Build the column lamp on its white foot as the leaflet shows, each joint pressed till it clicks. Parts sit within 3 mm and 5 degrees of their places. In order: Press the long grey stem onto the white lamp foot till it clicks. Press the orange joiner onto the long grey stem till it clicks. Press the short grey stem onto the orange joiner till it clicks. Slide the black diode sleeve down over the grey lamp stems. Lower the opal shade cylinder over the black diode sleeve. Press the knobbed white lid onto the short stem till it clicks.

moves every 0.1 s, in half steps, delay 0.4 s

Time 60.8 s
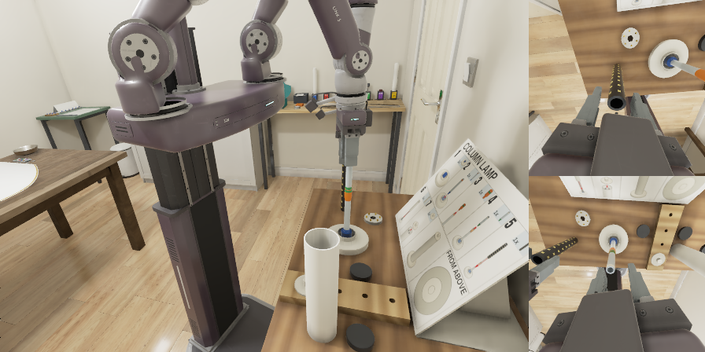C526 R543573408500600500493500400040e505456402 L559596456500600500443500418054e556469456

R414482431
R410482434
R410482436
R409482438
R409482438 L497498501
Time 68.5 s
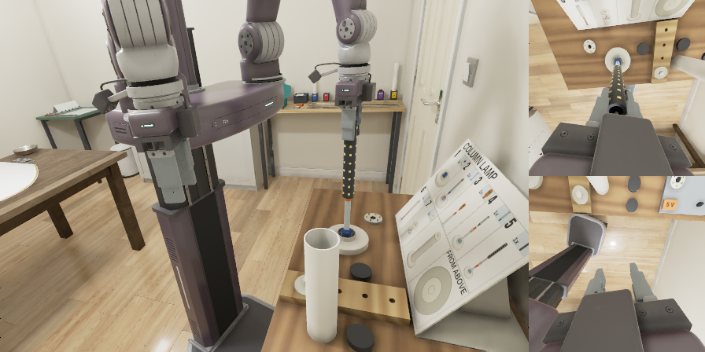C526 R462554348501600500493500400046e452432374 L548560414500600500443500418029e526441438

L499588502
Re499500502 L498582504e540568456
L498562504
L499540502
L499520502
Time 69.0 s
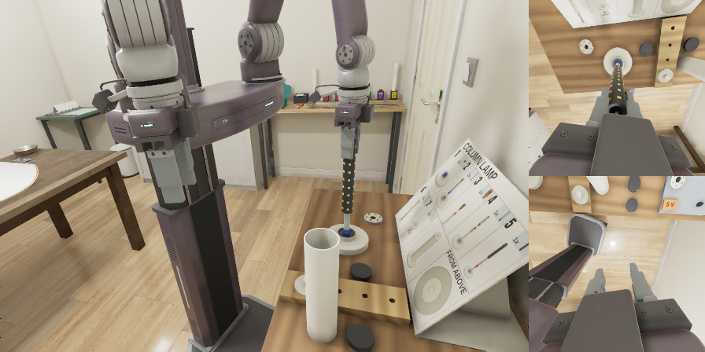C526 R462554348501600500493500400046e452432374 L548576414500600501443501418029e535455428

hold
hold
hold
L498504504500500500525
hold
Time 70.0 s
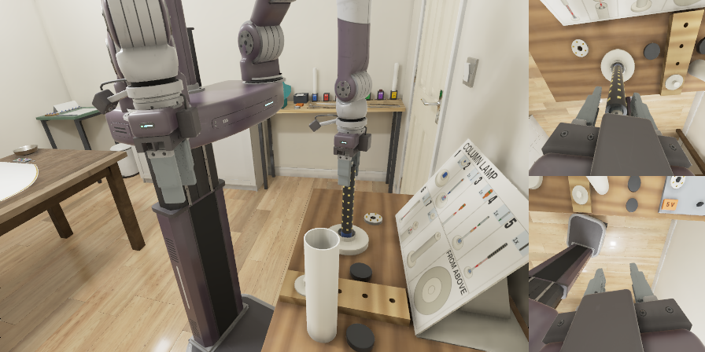C526 R462554348501600500493500400046e452432374 L548589414500600500443500418054e540463423

L496432494
L493416486
L483414469
L474420452502500501528
L466440431
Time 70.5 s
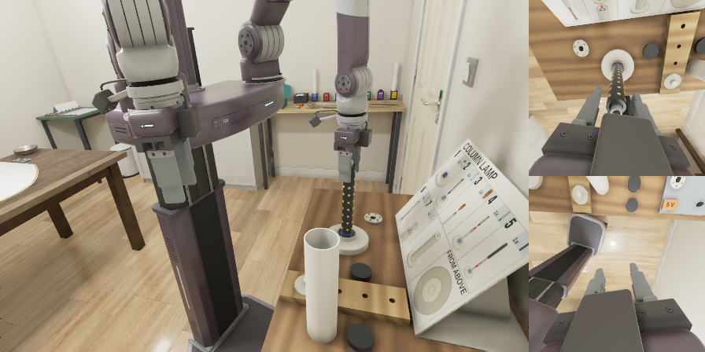C526 R462554348500600500493500400046e452432374 L548583414501600500443500418054e536456426

L459462416
L456484408
L457500406
L457514406
L454520407
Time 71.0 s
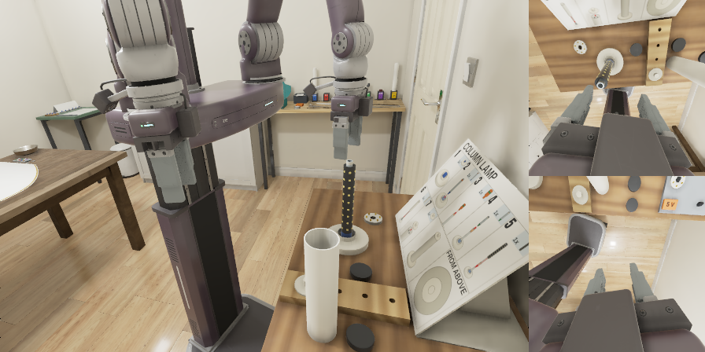C526 R462554348501600500493500400046e452432374 L542563401501600501443501418082e523445427

L454524409
L454526409
L455528410
L457530411
L459530416
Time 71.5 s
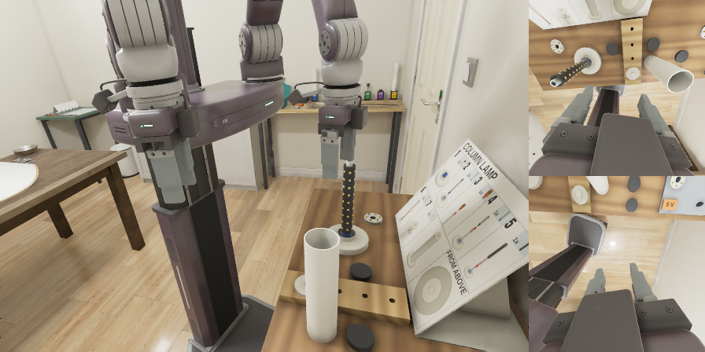C526 R462554348501600500493500400046e452432374 L531565379501600501443502418082e517451416

L464530426
L475530451
L487528475
L494518493
hold
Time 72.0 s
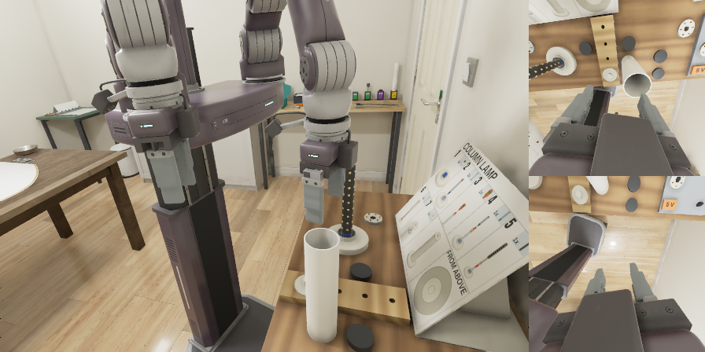C526 R462554348501600500493500400046e452432374 L519573353500600502443502418082e509469400

L499500502
hold
hold
hold
L504514502498500499497
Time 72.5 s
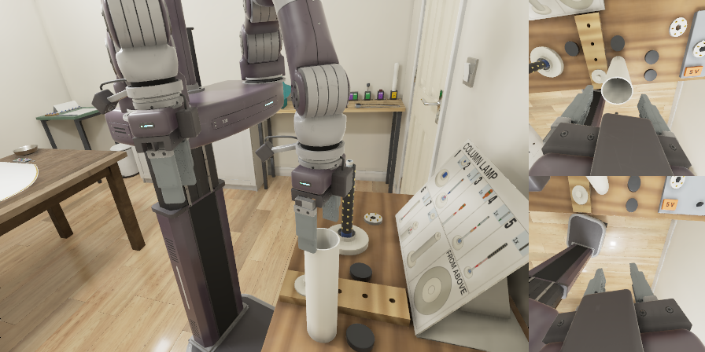C526 R462554348501600500493500400046e452432374 L516577348500600501443501418082e509474398

L506530500
L504542502500500500497
L502546501
L501542503500500500497
L498530504
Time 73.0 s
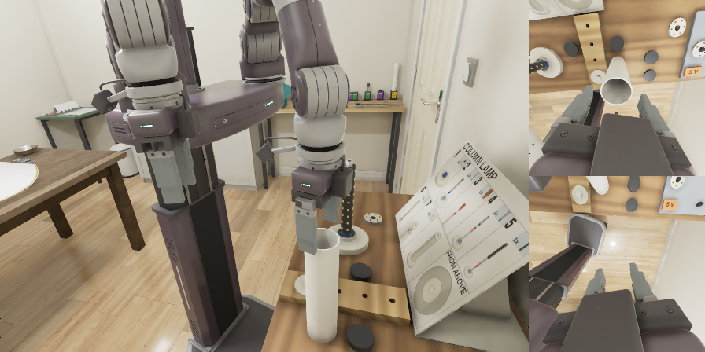C526 R462554348501600500493500400046e452432374 L516579347500600500443500418079e509475398

L498516504497500501497
hold
hold
L499498502500500500497
L499498502
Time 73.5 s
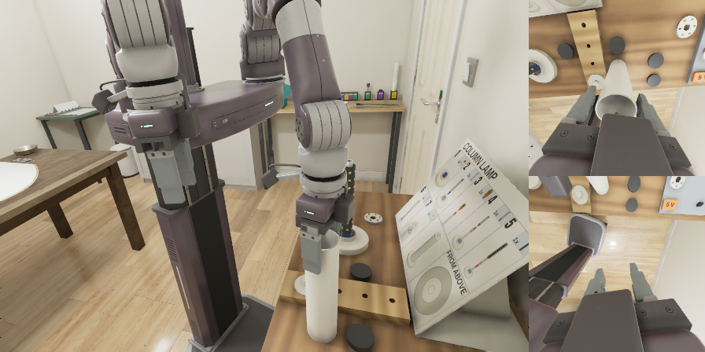C526 R462554348501600500493500400046e452432374 L517590347500600501443501418070e510484395

L499498502500500500497
hold
L498498504500500500497
hold
L500498504500500500497
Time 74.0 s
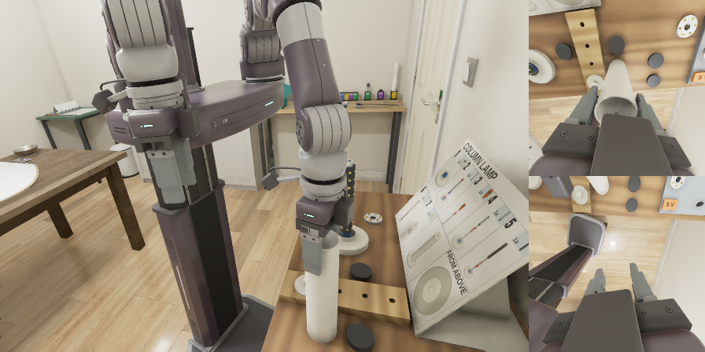C526 R462554348501600500493500400046e452432374 L517591347500600500443500418067e510484395

hold
L499494502
L499478502
L500458504498500499497
L506438516
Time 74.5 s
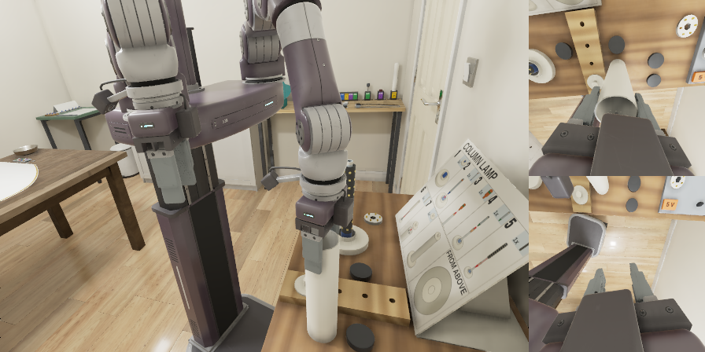C526 R462554348501600500493500400046e452432374 L517590347500600500443500418060e510484395

L511426531
L519416547
L527412559
L530414567
L531416571
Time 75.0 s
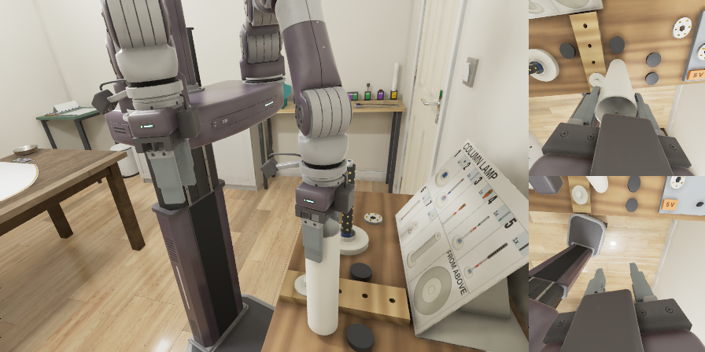C526 R462554348501600500493500400046e452432374 L518581349500600499443499418059e510473399

L530418573
R498498504 L532420574
L534420575
L533422577
L533422577
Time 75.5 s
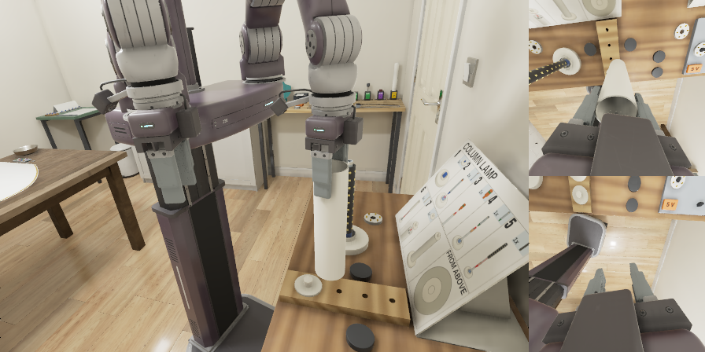C526 R462554348501600500493500400046e452432374 L524561363500600499443499418059e513455411

L535424577
L535424577
L536426580
L537430583
L538440585
